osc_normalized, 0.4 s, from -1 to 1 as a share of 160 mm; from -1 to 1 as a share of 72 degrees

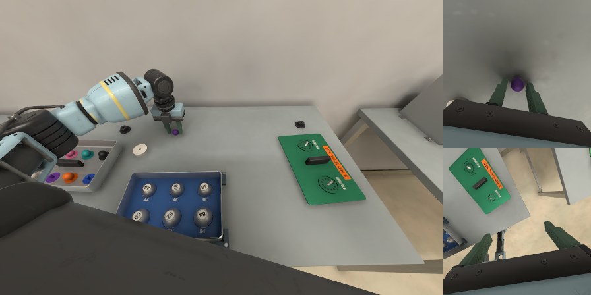R 410 -402 1150, 0 0 -100, 0 -100 0, 110. L 586 325 842, -1 0 -100, 24 -97 0, 38. Base. Camera 194 19 1288, 61 15 -78, 25 -97 0

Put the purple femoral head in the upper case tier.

[0.000, 0.000, 0.000, 0.000, 0.000, 0.000, -1.00, 0.001, 0.002, -0.020, 0.001, -0.002, 0.000, 1.00, 0.000, 0.000, 0.000]
